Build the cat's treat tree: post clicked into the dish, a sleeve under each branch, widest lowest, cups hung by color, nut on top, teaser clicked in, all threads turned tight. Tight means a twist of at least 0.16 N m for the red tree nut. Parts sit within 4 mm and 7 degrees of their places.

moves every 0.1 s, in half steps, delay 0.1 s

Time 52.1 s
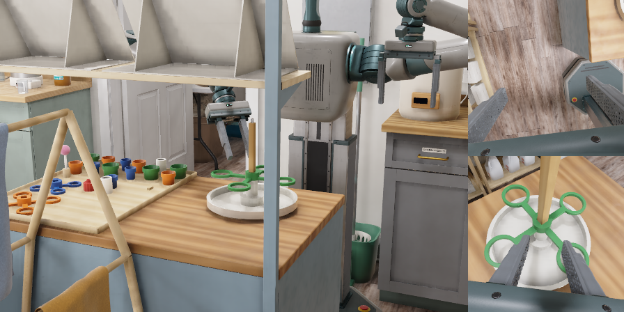C515 R501623707522577441406501466052e415549790 L619582689500600500409500542128e695544714

R395536611543506514500e471456580
R394538612543506514503e473466579
R393538614543506514500e478476575
R393538614545508513500e480486570
R393538614545508513500e483488566
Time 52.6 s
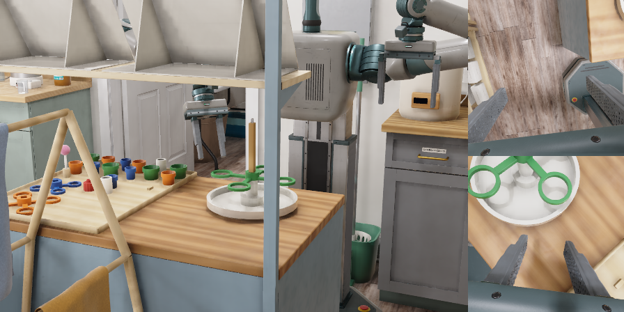C515 R479631730512593465405501470059e410542807 L619582689500600500409500542128e695543714

R393536614545508513505
R395536611543506514500
R400532607541506513500e483526555
R417526590535504511500e487528541
R436520569528504510500
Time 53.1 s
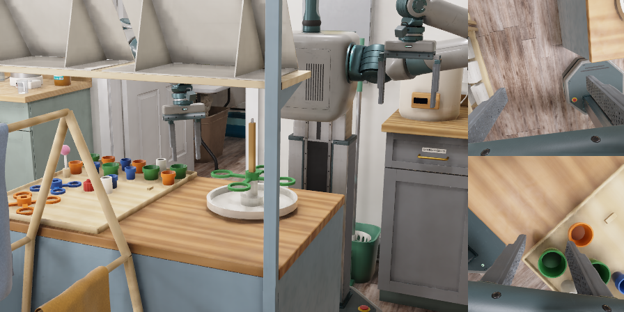C515 R458638751503600492403501475064e406545821 L618582689500600500409500542128e695543714

R462512543
hold
hold
hold
hold
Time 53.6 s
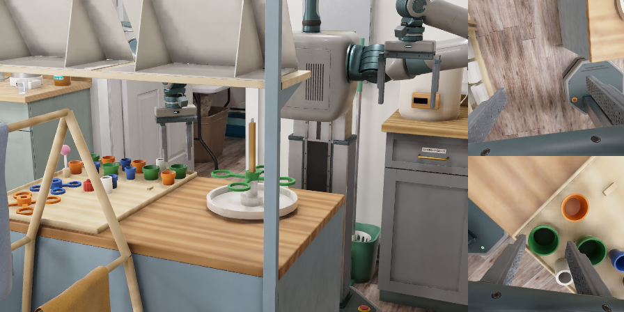C515 R454639757501600500403501476064e406546823 L618583689500600500409500542128e695543714

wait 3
R502500499
hold
hold
R501498502
hold
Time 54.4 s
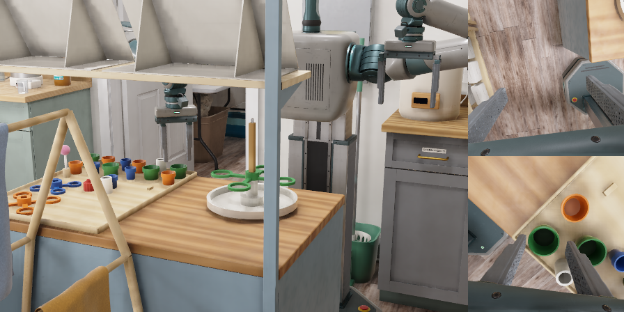C515 R454640756500600500403500476064e406546822 L618582689500600500409500542128e695543714

hold
R503514507
R505532511
R505542511
R503538507
R502526504
hold
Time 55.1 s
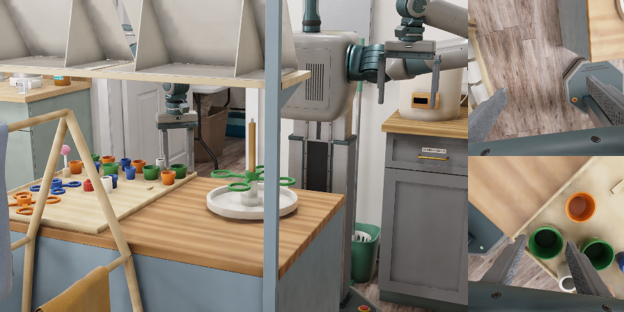C515 R454646757500600500403500476064e405550821 L618582689500600500409500542128e695543714

hold
R501500502500500500460
R501498502500500500460
R501498502501500502490
R501498502498500501490
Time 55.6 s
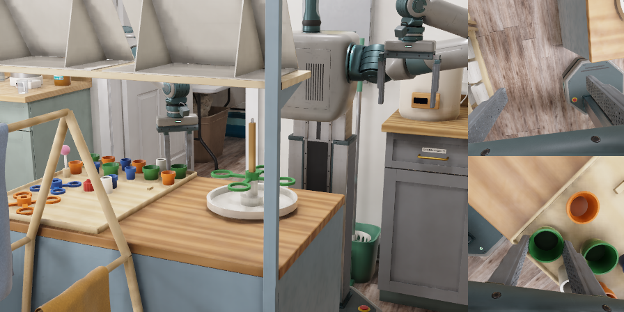C515 R455647758501600500403501476054e405550821 L618582689500600500409500542128e695543714

R501498502498500501490
hold
hold
hold
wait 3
R501478502
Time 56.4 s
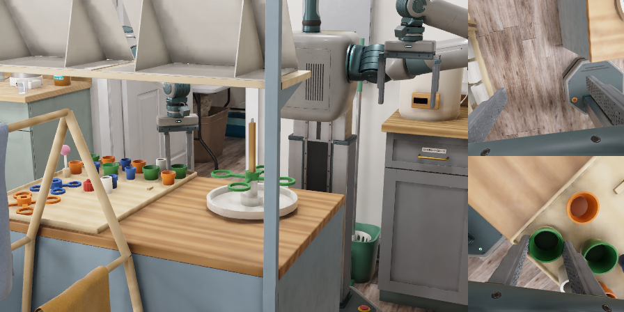C515 R455647757500600500403500476054e405550821 L618582689500600500409500542128e695543714

R503458497
R516436476e510460478
R533426451
R550422424
R563426405
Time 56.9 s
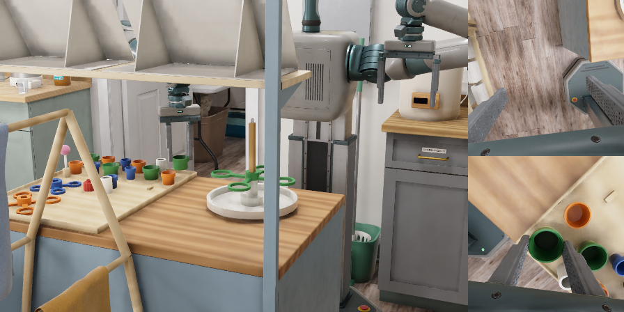C515 R457637753500600499403500476054e407545818 L618582689500600500409500542128e695543714

R571432393
R574440389e560452376
R575446387e567458377
R576454384e572466379
R577462381e577476381
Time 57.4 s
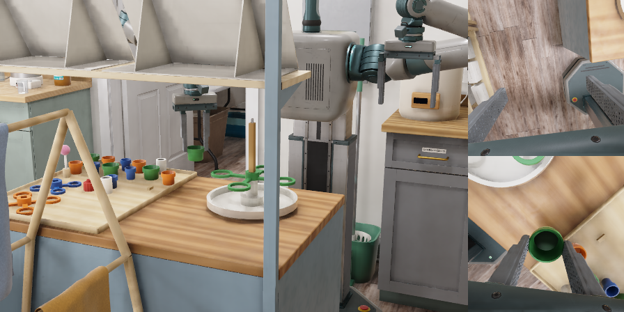C515 R472624730500600500403500476054e417534794 L618583689500600500409500542128e695543714

R577470381
R576478384
R572488390
R557500414
R538512442
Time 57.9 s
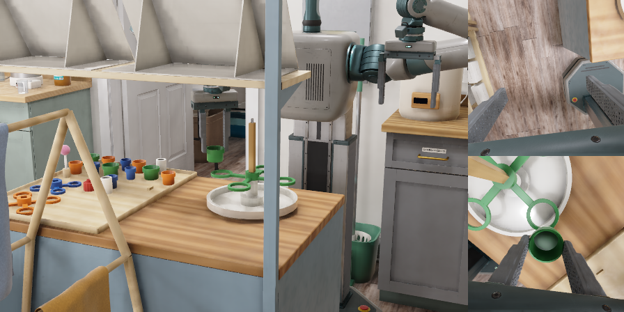C515 R489619703500600501403500476054e436532767 L619583689500600500409500542128e695543714

R519516472
R504514489
R500512500
R499512503
hold
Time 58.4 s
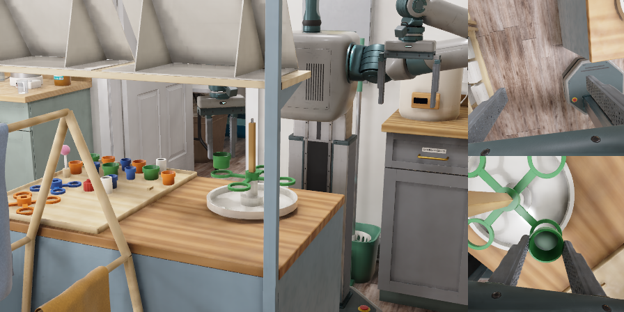C515 R491622699500600499403500476054e438534764 L618582689500600500409500542128e695543714

hold
R499500503
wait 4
R497498503
hold
hold
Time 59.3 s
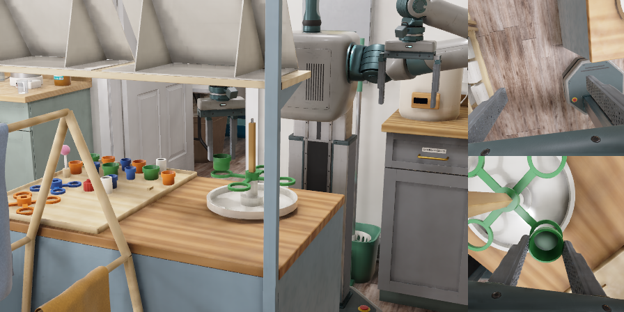C515 R491623699500600500403500476054e438534764 L619583689500600500409500542128e695543714

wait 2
R501506502
R501514502
R501522502
R499524503
R499528503
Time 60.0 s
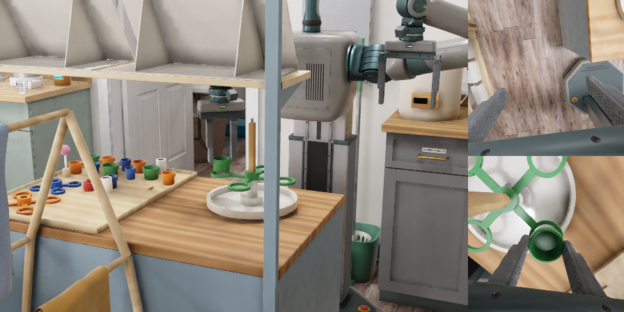C515 R491625699500600500403500476054e438535763 L619583689500600500409500542128e695543714

R499532503
R498530501
R498524501e505512491
hold
R499506503
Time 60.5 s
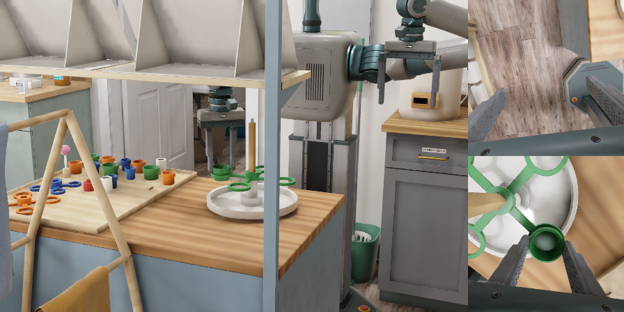C515 R491632699500600500403500476054e438539762 L619583689500600500409500542128e695543714

hold
hold
hold
R499498503500500500511
hold
hold
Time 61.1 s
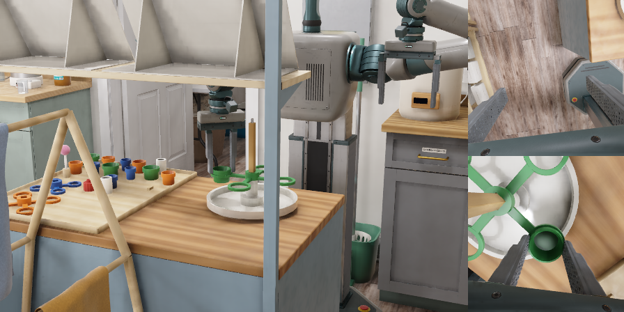C515 R491632699500600500403500476055e438539762 L619583689500600500409500542128e695543714

hold
R499488503
R499470503
R487452515
R469442533
